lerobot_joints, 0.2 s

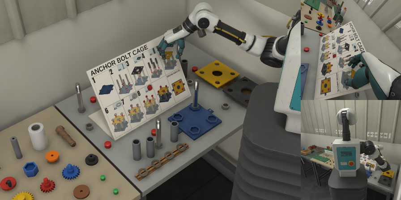R joints 13 36 106 49 -74 -14, 508 -346 217, 11 2 -99, 90 41 11, 40, tips 15 19 125, 24 74 126, 6 75 126, -10 40 66, -21 39 60. Torso joints 456. Base. Camera 91 1035 1237, 26 -71 -66, -94 -33 -2
{"j1.pos": 13.4, "j2.pos": 36.4, "j3.pos": 106.3, "j4.pos": 48.7, "j5.pos": -73.7, "j6.pos": -13.6, "grip.pos": 42, "thumb_x.pos": 15.1, "thumb_y.pos": 19.1, "thumb_z.pos": 124.7, "index_x.pos": 23.9, "index_y.pos": 74.4, "index_z.pos": 125.6, "middle_x.pos": 5.8, "middle_y.pos": 74.6, "middle_z.pos": 125.7, "ring_x.pos": -10.2, "ring_y.pos": 40.4, "ring_z.pos": 66.0, "little_x.pos": -21.2, "little_y.pos": 39.2, "little_z.pos": 59.7, "t1.pos": 455.8, "forward.pos": 0.0, "left.pos": 0.0, "turn_left.pos": 0.0}

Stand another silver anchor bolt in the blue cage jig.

{"j1.pos": 15.2, "j2.pos": 40.9, "j3.pos": 107.8, "j4.pos": 50.5, "j5.pos": -75.1, "j6.pos": -8.1, "grip.pos": 42, "thumb_x.pos": 15.1, "thumb_y.pos": 18.4, "thumb_z.pos": 124.4, "index_x.pos": 23.6, "index_y.pos": 74.9, "index_z.pos": 125.4, "middle_x.pos": 6.0, "middle_y.pos": 75.3, "middle_z.pos": 125.4, "ring_x.pos": -10.3, "ring_y.pos": 40.4, "ring_z.pos": 66.1, "little_x.pos": -21.6, "little_y.pos": 39.4, "little_z.pos": 59.7, "t1.pos": 455.8, "forward.pos": 0.1, "left.pos": 0.1, "turn_left.pos": 0.0}
